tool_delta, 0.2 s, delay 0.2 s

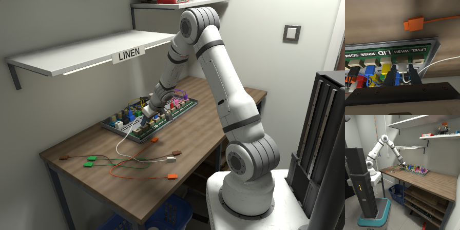R -150 587 1045, -46 82 34, -60 0 -80, 31. Base. Camera 651, -2 47 88, 100 4 0

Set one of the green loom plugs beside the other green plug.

R484515434502493497500 B500500500
